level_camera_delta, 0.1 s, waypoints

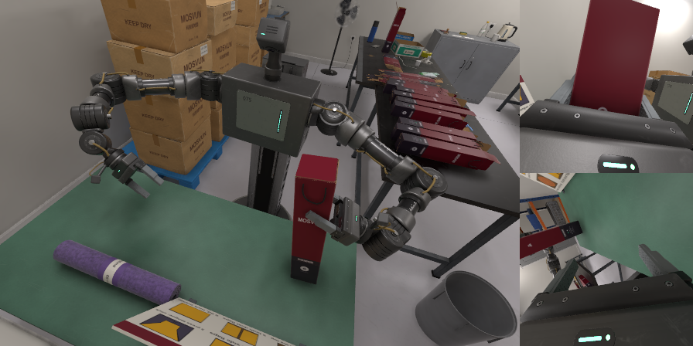R -303 603 547, 74 63 -24, -60 78 19, 110. L 177 444 391, -89 -37 28, 30 0 95, 85. Base. Camera 786, 6 68 73, 100 -9 0

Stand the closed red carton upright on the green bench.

R500500500500500500500 L546503486504501515490 B500500500
